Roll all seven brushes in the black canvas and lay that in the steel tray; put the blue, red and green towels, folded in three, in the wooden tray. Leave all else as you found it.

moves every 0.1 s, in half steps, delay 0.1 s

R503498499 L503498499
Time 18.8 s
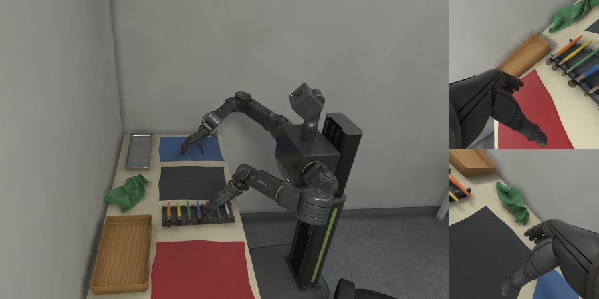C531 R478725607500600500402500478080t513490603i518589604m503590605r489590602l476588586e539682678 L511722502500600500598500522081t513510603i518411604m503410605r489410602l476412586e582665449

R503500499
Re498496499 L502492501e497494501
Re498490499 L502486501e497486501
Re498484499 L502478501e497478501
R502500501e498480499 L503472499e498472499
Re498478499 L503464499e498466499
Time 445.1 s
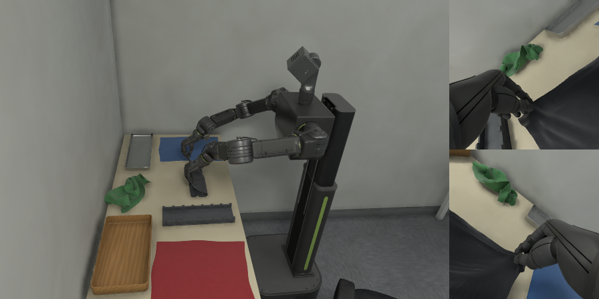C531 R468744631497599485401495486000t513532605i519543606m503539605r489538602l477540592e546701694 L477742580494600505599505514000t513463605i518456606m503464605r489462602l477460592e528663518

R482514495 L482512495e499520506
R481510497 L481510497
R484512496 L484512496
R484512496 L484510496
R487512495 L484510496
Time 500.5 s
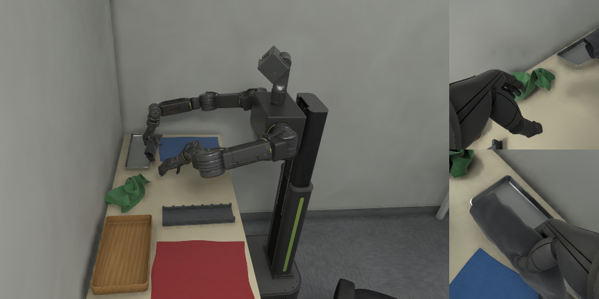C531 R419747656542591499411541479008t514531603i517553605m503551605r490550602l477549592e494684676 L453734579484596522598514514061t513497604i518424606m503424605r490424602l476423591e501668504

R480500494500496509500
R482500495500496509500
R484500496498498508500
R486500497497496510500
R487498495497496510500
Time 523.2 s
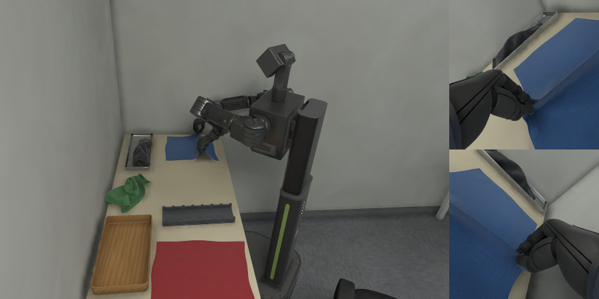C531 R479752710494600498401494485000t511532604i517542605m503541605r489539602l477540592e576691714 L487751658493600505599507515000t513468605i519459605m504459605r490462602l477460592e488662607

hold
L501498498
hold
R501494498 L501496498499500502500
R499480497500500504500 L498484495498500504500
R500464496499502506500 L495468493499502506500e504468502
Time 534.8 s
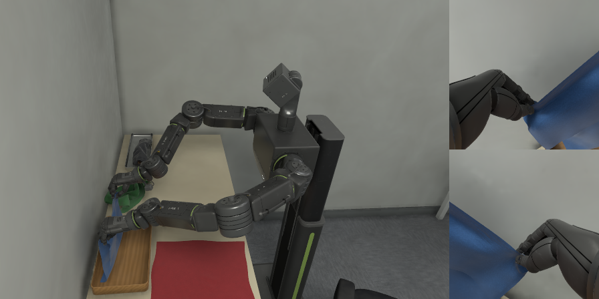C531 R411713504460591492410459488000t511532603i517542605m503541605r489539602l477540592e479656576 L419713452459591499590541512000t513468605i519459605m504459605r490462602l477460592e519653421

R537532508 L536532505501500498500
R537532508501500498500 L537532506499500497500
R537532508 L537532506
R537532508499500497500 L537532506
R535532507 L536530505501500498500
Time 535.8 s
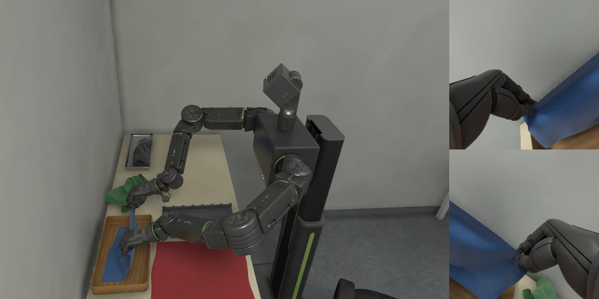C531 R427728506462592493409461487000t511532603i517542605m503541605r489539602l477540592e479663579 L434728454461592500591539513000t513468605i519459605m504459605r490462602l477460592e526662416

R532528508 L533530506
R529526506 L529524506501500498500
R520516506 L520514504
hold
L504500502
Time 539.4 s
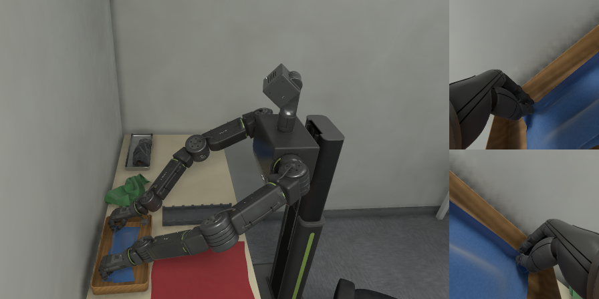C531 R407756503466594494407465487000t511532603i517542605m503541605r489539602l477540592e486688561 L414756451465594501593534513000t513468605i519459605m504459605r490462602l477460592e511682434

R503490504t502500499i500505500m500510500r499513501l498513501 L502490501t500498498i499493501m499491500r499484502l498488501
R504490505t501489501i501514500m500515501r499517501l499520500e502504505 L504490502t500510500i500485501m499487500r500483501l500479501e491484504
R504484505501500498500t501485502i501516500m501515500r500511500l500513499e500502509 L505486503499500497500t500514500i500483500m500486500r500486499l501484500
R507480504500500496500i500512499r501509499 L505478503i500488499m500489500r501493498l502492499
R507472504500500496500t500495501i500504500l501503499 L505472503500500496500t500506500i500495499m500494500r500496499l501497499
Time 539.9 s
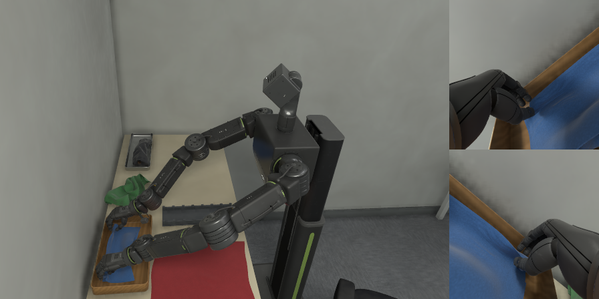C531 R407755503467594494407467487017t513525604i518555606m503555605r488554603l476557592e486687563 L414755451467594500593533513016t512475605i518446606m503447605r489445603l476442593e510679434

R509468505500500496500t500499500l501503500 L507468504501500494500t500501500i500500499m500498500
R512466502501500494500i500499500 L510466503501500494500i500501500r500499500
R514462503501500494500 L514464503501500494500
R520460504500500491500 L521458502502500492500e504464484
R529456506501500489500 L529456504501500489500e512466477
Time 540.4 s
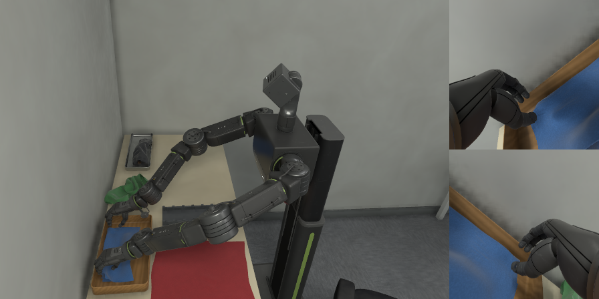C531 R408748504471596494405471487026t513520605i518558605m504559605r489559602l477561592e483683567 L416748451470595501595529513026t512480604i518441605m503441605r489441602l477439592e510671432

R537454508502500488500 L537452508502500488500e519464472
R543450509502500488500 L543452509502500488500
R548452507502500488500e488458527 L547452509500500487500
R548454507500500487500 L548454507500500487500e525464475
R541458508502500488500 L544458507502500488500
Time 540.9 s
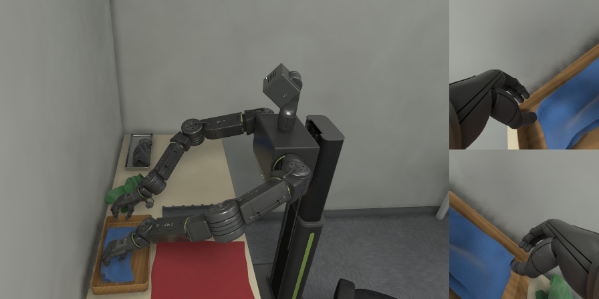C531 R416738505479598495403479487026t513520604i518558605m504559605r489559602l477561592e480675575 L423738453478598502597521514026t512480604i518442605m503441605r489441602l477439592e514662426

R535464507501500489500 L536466505501500489500
R522478505 L522478505
R512490504500500496500 L512490504500500496500
hold
hold
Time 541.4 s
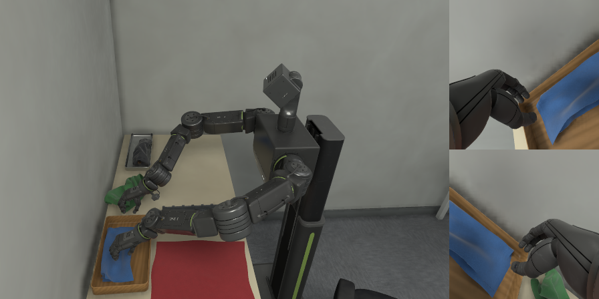C531 R423732506486599496402485487026t513520604i518558605m504559605r489559602l477561592e479670579 L430732454485599503598515514026t512480604i518442605m503441605r489441602l477439592e518657422

hold
R504498502
hold
L503496504
L502496505
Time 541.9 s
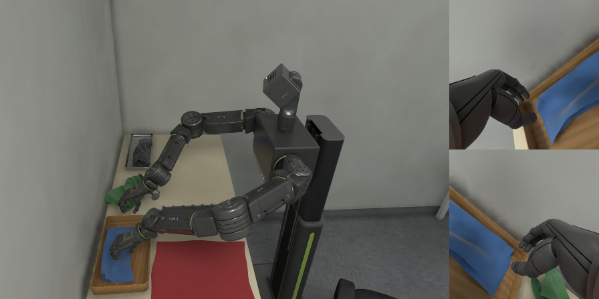C531 R423732506486599496402486487026t513520604i518558605m504559605r489559602l477561592e479670579 L430732453486599503598514514026t512480604i518442605m503441605r489441602l477439592e518657422

hold
L503498504
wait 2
R519502503500504500500t500494500i500506500m500505500r500506500l500506500 L511502506500506500500t500506500i500494500m500495500r500494500l500495500
R537506506499510497500t500492500i500508500m500508500r500508500l500508500 L520506508501510498500t500508500i500492500m500492500r500492500l500492500
R561510509500516496500 L530510511500516496500
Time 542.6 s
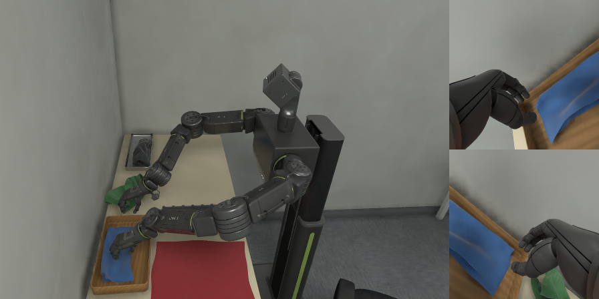C531 R424732506486599496402486487028t513519605i518560605m504560605r489560602l477562592e479670579 L431732454486599503598514513028t512481604i518440605m503440605r489440602l477438592e518657422

R576512510500520496500 L538512513500520496500e518514482
R585514511498522495500 L542514515498524495500
R587514510498524495500e500498496 L544516516498524495500
R587516510499524493500e498480483 L544516516498524495500
R589516511501524494500e497466471 L544516516498524495500e515504488
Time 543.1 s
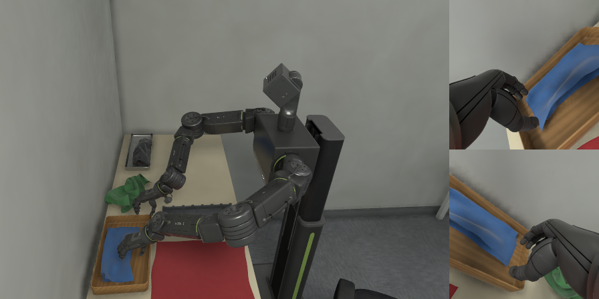C531 R439735508489599497401489502041t513512604i518566605m504567605r489567602l477569592e479671581 L438735457490599504599510498042t512488604i518434605m503433605r489433602l477431592e523658418

R589516511501524494500e497450458 L545514517501526494500e517510484
R589516511501526494500e500438448 L544514516501524494500
R589516511499526493500e506434437 L544516516501524494500e515508490
R588516512499526493500e510442433 L545516517498524495500e513508489
R587516514499524493500e514448435 L545516517498524495500e513506493
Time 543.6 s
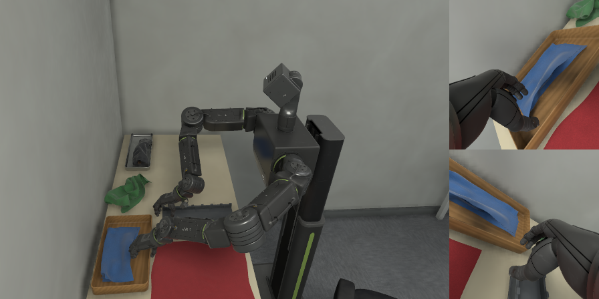C531 R459739510493600498402494521041t513512604i518566605m504567605r489567602l477569592e479660572 L448739460495600506598506480042t512488604i518434605m503433605r489433602l477431592e527659415

R584514512501524494500e516456439 L542514515498524495500e510504489
R572512513501520494500e515470449 L536512514500520496500e505504494
R556510509503516495500e513484457 L527510512500516496500e505506494
R533506506502510496500e508490477 L518504509
R516502504 L509502505
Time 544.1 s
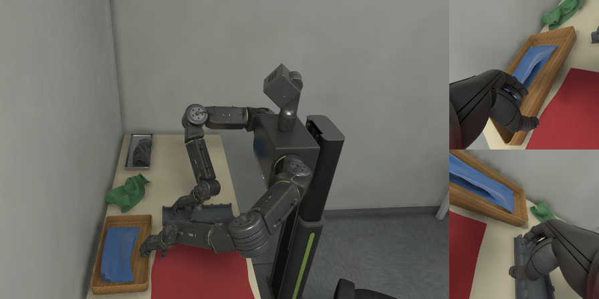C531 R476742512497600498407498536041t513512604i518566605m504567605r489567602l477569592e482652560 L456742463499600505593503463042t512488604i518434605m503433605r489433602l477431592e530661413

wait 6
R503500504
hold
hold
hold
B500500501
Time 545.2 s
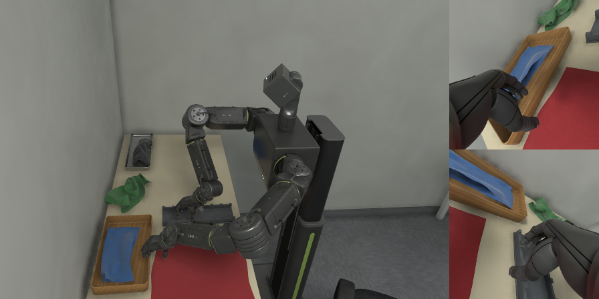C531 R478743512498600499408498538041t513512604i518566605m504567605r489567602l477569592e483651559 L457743463500600505593502462042t512488604i518434605m503433605r489433602l477431592e530661413

B497498508
B493493521
B489488537
B485484550
B481481560
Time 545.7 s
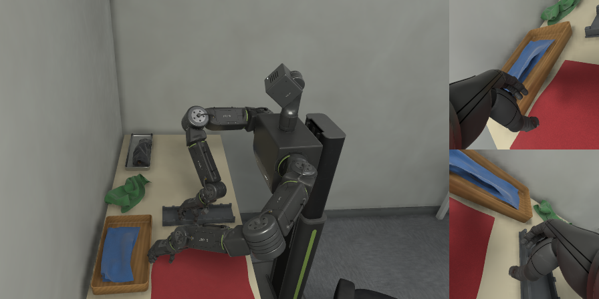C531 R482743508498600499405498531041t513512604i518566605m504567605r489567602l477569592e484651556 L466743457500600505595502470042t512488604i518434605m503433605r489433602l477431592e540661413

B479478568
B479477572
B479477571
B480479567
B482481560
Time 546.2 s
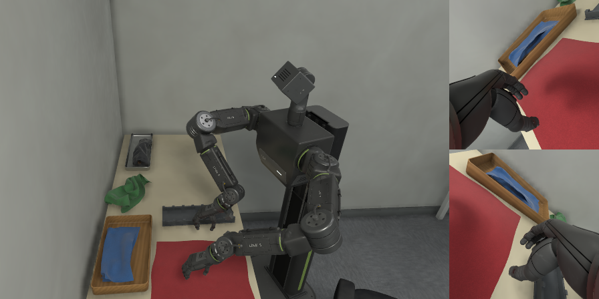C531 R500743498498600499400498506041t513512604i518566605m504567605r489567602l477569592e489651544 L497743445498600505600502495042t512488604i518434605m503433605r489433602l477431592e579661420

B485484550
R499500502 B489488538
B493493523
hold
hold
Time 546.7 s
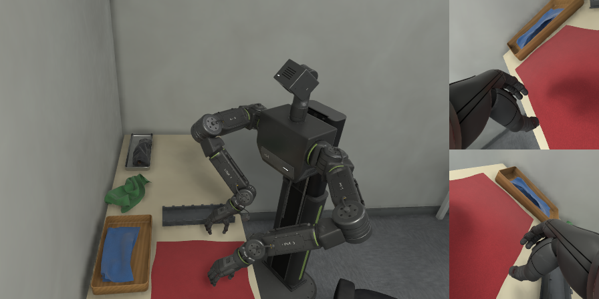C531 R511743495498600498400498491041t513512604i518566605m504567605r489567602l477569592e494652538 L516742441498600505600502510042t512488604i518434605m503433605r489433602l477431592e604661430

hold
hold
hold
L502496505
hold
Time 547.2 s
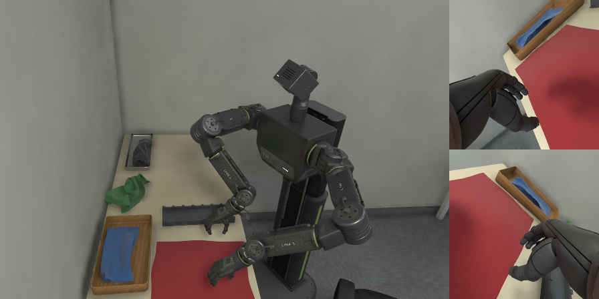C531 R511743494498600498400498491041t513512604i518566605m504567605r489567602l477569592e494651538 L516743441498600505600502509042t512488604i518434605m503433605r489433602l477431592e604661430

hold
R499512502 L499512502
R498526504 L498526504
R498538504 L498540504
R498546504e500546496 L495546504500502500500
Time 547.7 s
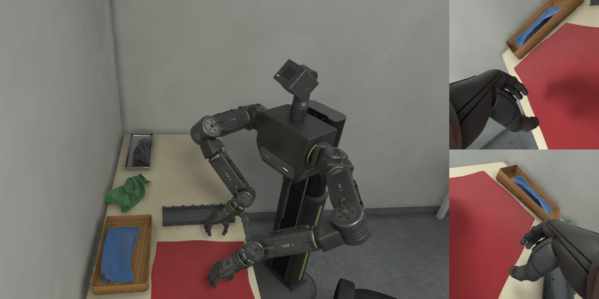C531 R511746494498600498400498491041t513512604i518566605m504567605r489567602l477569592e494653537 L516745441498600505600502509042t512488604i518434605m503433605r489433602l477431592e603663430

R498550504e496550500 L496550503
R498550504500502500500e497552501 L496550503e486520504
R498544504e499546502 L498544504e479526505
R500536504e499538502 L498538504e481526506
R501528503e501532503 L498530504e486524504
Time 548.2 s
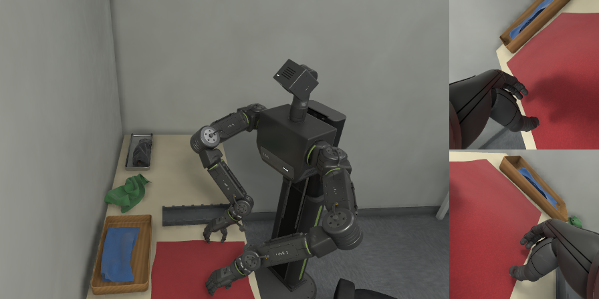C531 R510756495498600499400498492041t513512604i518566605m504567605r489567602l477569592e494663537 L515756441498600505600502508042t512488604i518434605m503433605r489433602l477431592e599669431

R499522502 L501524503e494518503
R501520503 L501518503e494516503
R501518503 L501516503
L501510503
hold
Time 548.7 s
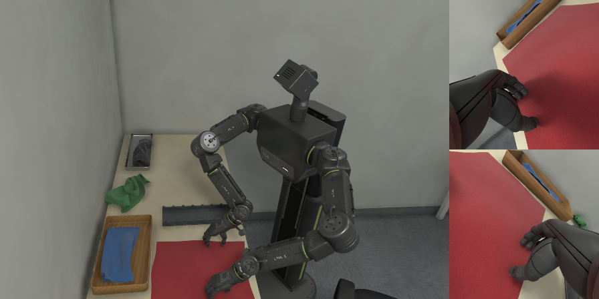C531 R510761495498600498400498492041t512512604i518566605m504567605r489567602l477569592e494668537 L514761441498600505600502508042t512488604i518434605m503433605r489433602l477431592e598673432

hold
Lt501500500
hold
Rt500503500i500497500m500498500r500497500l500498500 Lt501497500i500503500m500502500r500503500l500502500
Rt500505500i500495500m500496500r500495500l500496500 L501504503t501495500i500505500m500505500r500505500l500504500
Ri500495500m500496500 Li500505500r500505500l500504500
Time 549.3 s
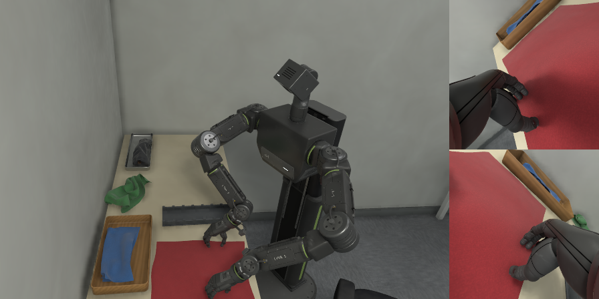C531 R510761495499600498400499492039t513513604i518565605m504566605r489565602l477568592e494669537 L515761441498600505600502508041t512488604i518435605m503434605r489435602l477432592e597673432

R499504502i500495500m500496500r500495500l500496500 Li500505500m500504500r500505500l500504500
Rt500504500i500495500m500496500r500495500l500496500 Lt500496500i500505500m500504500r500505500l500504500
Rt500504500i500495500m500496500l500496500 Lt500496500i500505500m500504500r500505500l500504500
Rt500505500i500495500m500496500r500496500l500496500 Lt500496500i500506500m500504500r500505500l500505500
Ri500495500m500496500r500496500l500496500 Lt500495500i500506500m500504500r500505500l500505500
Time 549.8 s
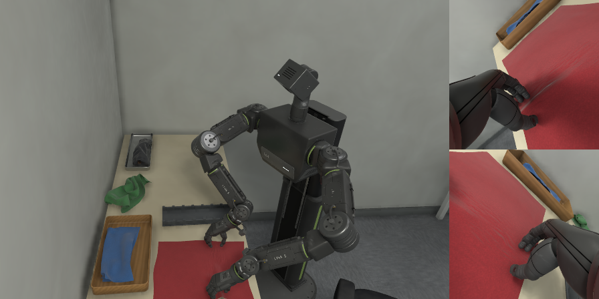C531 R510761495499600498400499492030t512515604i518557605m504560605r489558602l477561592e494669537 L515761441498600505600501508030t512484604i518443605m503441605r489443602l476439592e597673432

Rt500505500i500495500m500496500r500496500l500495500 Li500506500m500504501r500505500l500505500
Rt500505500i500494500m500496500r500496500l500495500 Lt501495500i500506500m500504501r500505500l501506500
Rt500506500i500494500m500496500r500496500l500495500 Lt501495500i500506500m500504500r500505500l501506500
Rt500506500i500494500m500496500r500496500l500494500 Lt500495500i500506500m500505500r500505500l500506500
Rt500506500i500494500m500496501r500496500l500494500 Lt500495500i500506500m500505500r500505500l500506500
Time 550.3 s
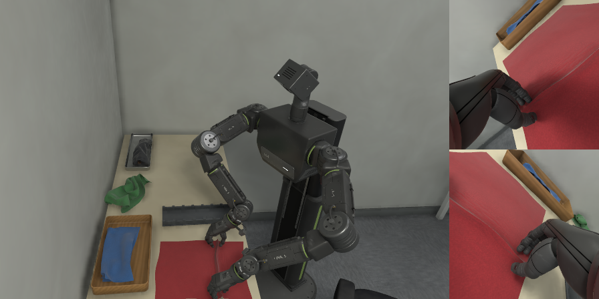C531 R510761495499600498400499492019t512519605i518549606m504553605r489552602l477554592e494669537 L515761441498600505600502508017t513480604i518452606m503447605r489451602l477448592e597673432

Rt500507500i500494500m500496501r500495500l500494500 Lt500494500i500507499m500504500r500505500l500506500
Rt500507500i500493499m500495500r500495500l500494500 Lt500494500i500507498m500504500r500505500l500506500
Rt501507500i500493498m500494500r500495500l500494500 Lt500494500m500504500r500506500l500506500
Rt501507500m500494500r500495500l500494500 Lt500494500m500504500r500506500l500506500
Rt501507499m500494499r500495500l500495500 Lt500493499m500505500
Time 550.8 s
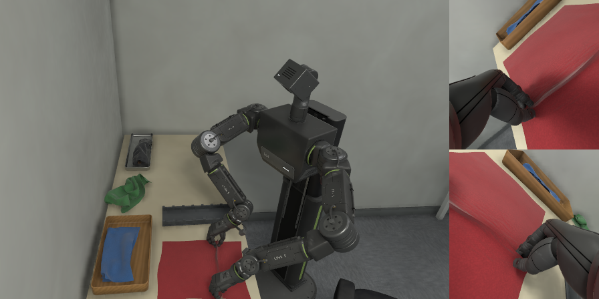C531 R510761495499600498400499492004t512526605i518539605m504546606r489544602l477544592e494669537 L515761441498600505600502508005t512474605i518461605m503454605r489459603l476457592e597673432

Rt500503499m500494499r500495500 Lt500498499m500505500
Rm500494499r500496500 Lm500505500
Rt500505499m499500500 Lm500505500
Rt502515496i499494498m500499499 Lt501491498m500500499
Rt503525491i498489495m500497497 Lt502480494i499506497m500501498
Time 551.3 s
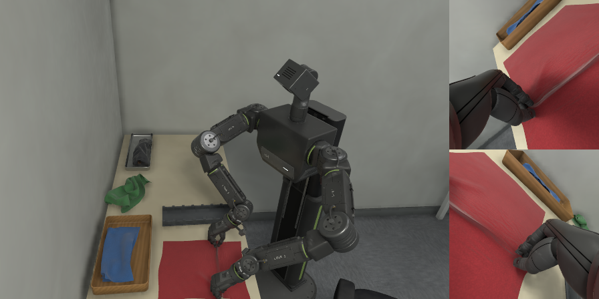C531 R510761495499600498400499492000t512527605i518539604m503541605r489538602l477540592e494669537 L514761441498600505600502508002t513475605i518460605m503460605r489462602l477460592e597673432

Rt504530487i498485493m501494496 Lt503471489i498511495m500504497
Ri497485492 Lt503472488i498512494
Li498514494
Rm500494497 Lt503474488i498515493m501506497
hold
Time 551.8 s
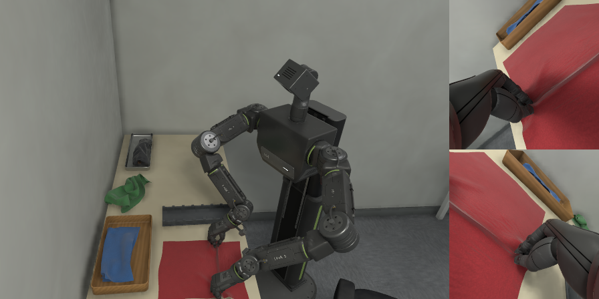C531 R510761495499600498400498492000t513531605i519541605m504541604r489538602l477540592e494669537 L515761441498600505600502508000t512469604i517458605m502460604r489462602l477460592e598673432

Rt503527487 Li499516492
Lt504473487m502506497
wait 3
Lm500507497
hold
hold
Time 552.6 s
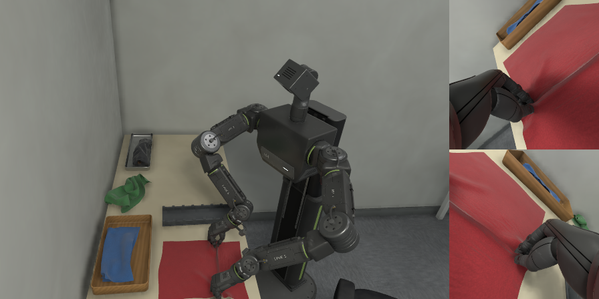C531 R510761494498600498400498492000t513531604i519541605m504541605r489538602l477540592e494669537 L515761441498600505600502508000t514468604i519458605m504460604r489462602l477460592e598673432

R498494504499500502500 L502494501
R498486504 L502486501499500502500
R499478502500500504500e503478495 L500478500
R501472503e508466489 L501472503500500504500
R503470504500500504500e507466490 L501470503500500504500
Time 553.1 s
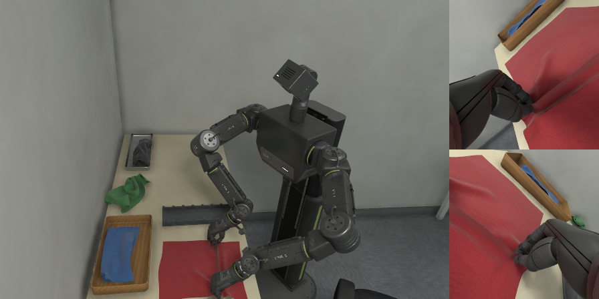C531 R510759494497600498400497492000t513531604i519541605m504541605r489538602l477540592e494667537 L514759441497600505600503508000t513468604i519458605m503460605r489462602l477460592e599672432

R501470503e506468492 L501470503500500504500
R499472502500500504500e506472492 L501470503
R498474504e508472493 L499472502498500504500
R500474504e507470495 L499472502
R501476503499500502500 L501476503500500504500
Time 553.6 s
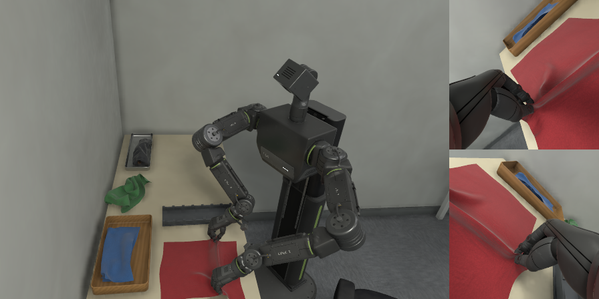C531 R510753495494600498400494492000t513532604i519541605m504541605r489538602l477540592e496660535 L514753441494600505599506509000t513468604i519458605m503460605r489462602l477460592e602669431

R501482503 L501482503
hold
hold
hold
hold
hold
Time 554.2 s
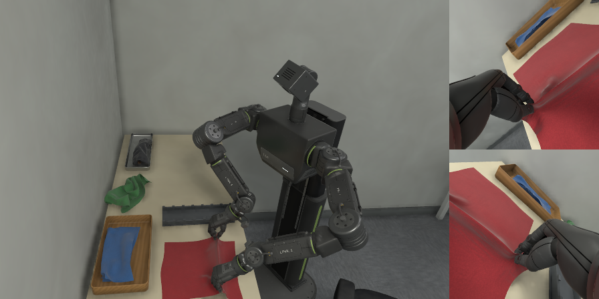C531 R510750495494600498401493492000t513532604i519541605m504541605r489538602l477540592e497656535 L514750441492600505599507509000t513468604i519458605m503460605r489462602l477460592e603669430

R497484501500498504500e507484495 L501484503499500502500
R496466500500496509500e514468491 L501466503499498506500
R493448501499496511500e517446493 L502448501497496510500
R493440501498496512500e518438496 L502440501498496512500
R491434500498494512500e522434498 L502434501497494514500
R489432499500494513500e522434500 L500432500497494514500
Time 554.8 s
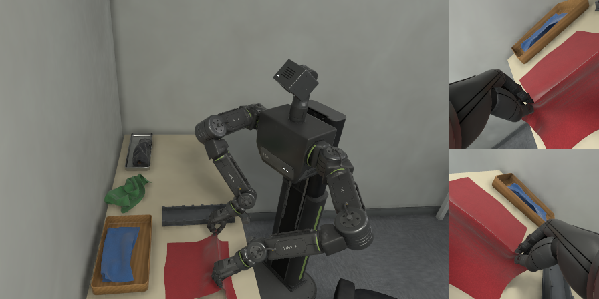C531 R508743494488599497401488490000t513532604i519541605m504541605r489538602l477540592e499648534 L514743441487599504599512510000t513468604i519458605m503460605r489462602l477460592e608667430

R489432499499494515500e523436503 L500430500499494515500
R489432499499494515500e524438506 L500430500500494513500
R489432499497492514500e522440509 L502432501500494513500
R486430497497492514500e520440513 L504430502497492514500
R484430496497488514500e516444517 L506430501496488516500
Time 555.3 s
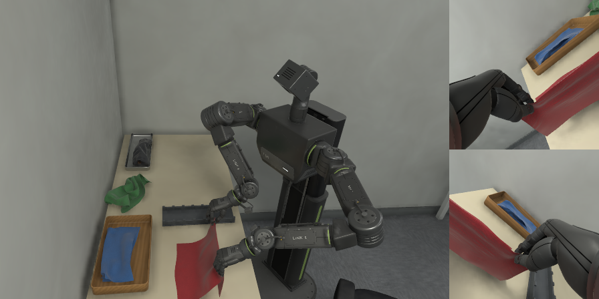C531 R506728493478597495404477485000t513532604i519541605m504541605r489538602l477540592e504634535 L514728440477597502596523515000t513468604i519458605m503460605r489462602l477460592e615664430

R481430492496486516500e514448521 L507430499496486516500
R480430492496484516500e507454526 L510430498496482516500
R476430490495482518500e500458530 L512430499495480518500
R474430489495480518500e496462534 L513430500493480517500
R475432487493478517500e490466536 L513432500493480517500
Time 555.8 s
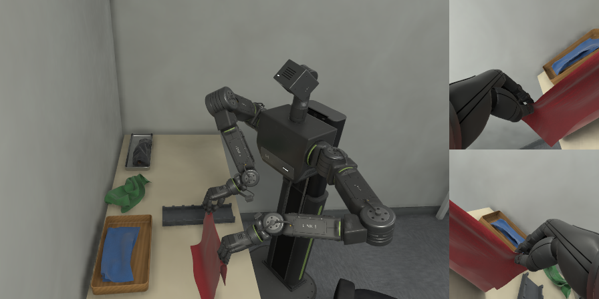C531 R501712491467594489409465476000t512532604i519541605m504541605r489538602l477540592e507622540 L515712439465594495590535525000t513468604i519458605m503460605r489462602l477460592e623663431

R475436487494478515500e484472539 L513434500494478515500
R475438487494476515500e479478541 L513438500494476515500
R476444485495476513500 L515444501495476513500
R477448483493476512500 L517448502496476512500
R478454482494476511500 L520454504494476511500
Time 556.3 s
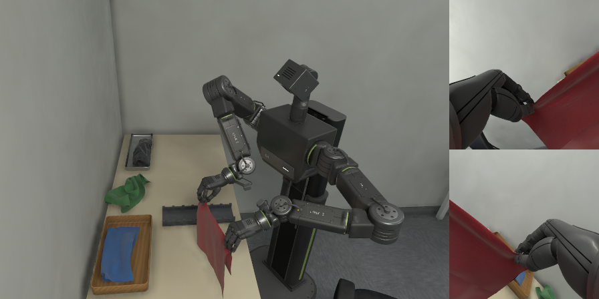C531 R495698487459589479420454462000t512532604i519541605m504541605r489538602l477540592e503615549 L518698438456589485580546538000t513468604i519458605m503460605r489462602l477460592e628662432

R480458483495476509500 L520458504495476509500
R483466484496478507500 L518466505495478506500
R488474489495482506500 L514474503495484504500
R493484496 L508484502496490503500
L504492502499496502500
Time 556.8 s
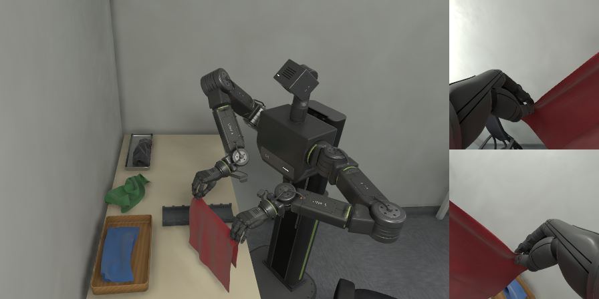C531 R491689482458585469430448451000t512532604i519540605m504541605r489538602l477540592e501612556 L522689438454585474570552549000t513468604i519458605m503460605r489462602l477460592e628661432

R499498502
hold
hold
hold
B501501498
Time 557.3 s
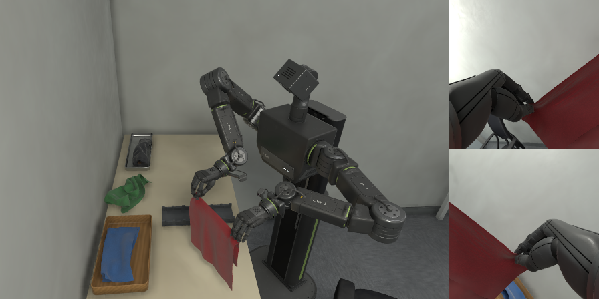C531 R490688481458585467432447450000t512532604i519540605m504541605r489538602l477540592e501612556 L522688438454585473568553550000t513468604i519458605m503460605r489462602l477460592e628661432

B504504489
B508508474
B513512459
B518515447
B522518438
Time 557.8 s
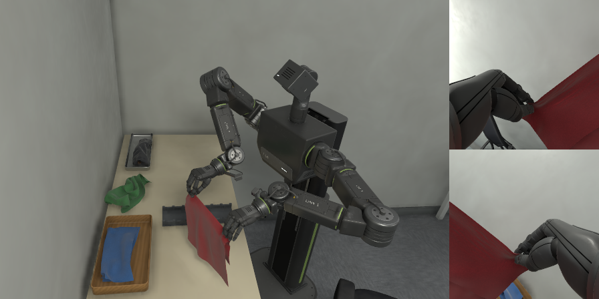C531 R485688485456585470428447455000t512532604i519540605m504541605r489538602l477540592e500612559 L513688439452585476572553545000t513468604i519458605m503460605r489462602l477460592e618661426

B524520431
B525521428
B525520429
B523519433
B520517440
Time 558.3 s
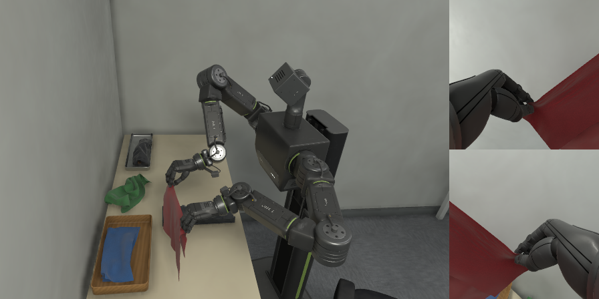C531 R464689498450585482419447475000t512532604i519541605m504541605r489538602l477540592e497612567 L480689447448585489581553526000t513468604i519458605m503460605r489462602l477460592e578661408

B517514450
B513511463
B507507478
hold
hold
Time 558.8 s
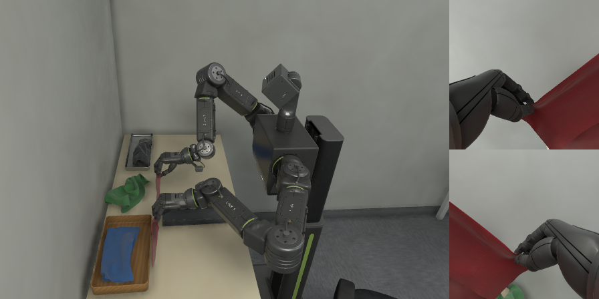C531 R452689511448585491416447489000t512532604i519541605m504541605r489538602l477540592e497611572 L459689458447585498584553512000t513467604i519458605m503460605r489462602l477460592e550661402

hold
hold
hold
R499500502
hold
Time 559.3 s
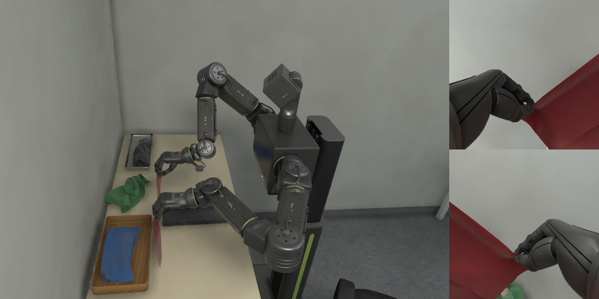C531 R452688511447585491416447489000t512532604i519541605m504541605r489538602l477540592e497612572 L460688458447585498584553512000t513467604i519458605m503460605r489462602l477460592e550661402

hold
hold
hold
hold
hold
